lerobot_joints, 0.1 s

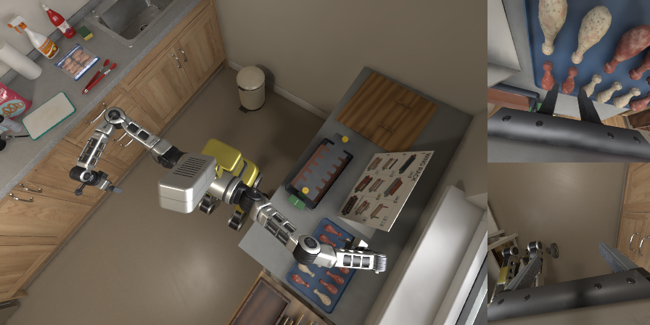R joints 23 114 -16 109 114 -90 11, 308 -458 178, 0 0 -100, 0 -100 0, 110. L joints 135 65 86 54 38 98 -27, 21 662 81, -5 -48 -88, 100 -9 0, 36. Torso joints 288. Base. Camera 174 359 1281, -24 -23 -94, -48 87 -9
{"right_j1.pos": 23.0, "right_j2.pos": 114.3, "right_j3.pos": -16.3, "right_j4.pos": 109.4, "right_j5.pos": 113.7, "right_j6.pos": -90.3, "right_j7.pos": 11.2, "right_grip.pos": 100, "left_j1.pos": 134.8, "left_j2.pos": 64.7, "left_j3.pos": 86.2, "left_j4.pos": 54.2, "left_j5.pos": 38.3, "left_j6.pos": 98.0, "left_j7.pos": -27.5, "left_grip.pos": 33, "t1.pos": 287.6, "forward.pos": 0.0, "left.pos": 0.0, "turn_left.pos": 0.0}

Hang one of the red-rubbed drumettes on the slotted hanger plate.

{"right_j1.pos": 22.9, "right_j2.pos": 114.3, "right_j3.pos": -16.3, "right_j4.pos": 109.4, "right_j5.pos": 113.7, "right_j6.pos": -90.3, "right_j7.pos": 11.2, "right_grip.pos": 100, "left_j1.pos": 133.5, "left_j2.pos": 65.7, "left_j3.pos": 89.3, "left_j4.pos": 54.2, "left_j5.pos": 37.6, "left_j6.pos": 96.0, "left_j7.pos": -26.6, "left_grip.pos": 33, "t1.pos": 287.6, "forward.pos": -0.2, "left.pos": 0.0, "turn_left.pos": 0.0}
